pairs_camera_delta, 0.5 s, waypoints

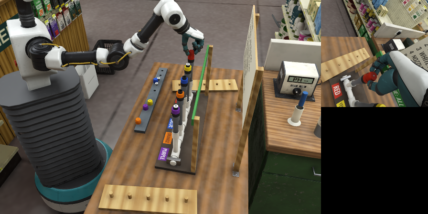R 136 -243 1212, 3 76 65, 89 -32 33, 21, tips 15 28 124, 24 64 125, 7 63 125, -10 40 66, -22 39 60. Base. Camera 906, -3 -76 -65

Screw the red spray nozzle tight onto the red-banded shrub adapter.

position x=+0 y=+1 z=+1 rotation rx=+0.7 ry=+14.0 rz=+12.3 grip=-19 thumb thumb_x=+5 thumb_y=+34 thumb_z=-13 index index_x=-2 index_y=-15 index_z=-5 middle middle_x=-1 middle_y=-13 middle_z=-6 ring ring_x=+0 ring_y=+0 ring_z=-5 little little_x=+1 little_y=+0 little_z=-3 | base forward=+0 left=+0 turn_left=-0.1
